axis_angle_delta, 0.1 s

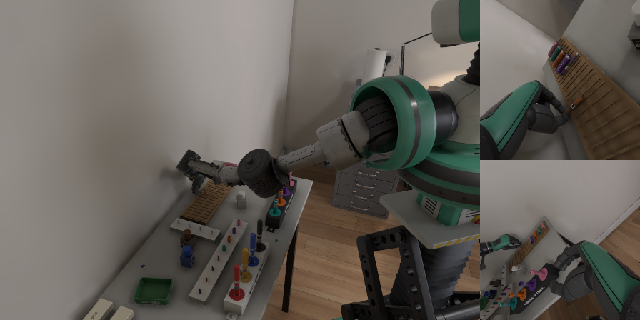R 472 106 104, -42 86 -30, 87 29 -40, 26, tips 15 27 124, 24 67 125, 6 68 125, -10 40 67, -21 39 60. L 528 550 20, 19 24 -95, -78 62 0, 0, tips 15 -40 124, 16 -56 125, 7 -44 65, -10 -41 57, -21 -41 52. Base. Camera -564 687 840, 81 -23 -54, -27 -96 0

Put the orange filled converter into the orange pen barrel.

right position: 0.0 0.0 0.0; gripper: 2.6; thumb: 0.0 0.0 0.0; index: 0.0 0.0 0.0; ring: 0.0 0.0 0.0; little: 0.0 -0.1 -0.1
left position: 0.0 0.0 1.4; gripper: 0.0; thumb: 0.1 -1.1 -0.4; index: 0.2 1.1 -0.4; middle: 0.0 -0.1 -0.2; ring: -0.1 -0.1 -0.1; little: 0.0 0.0 0.0
base: 0.0 0.0 0.0
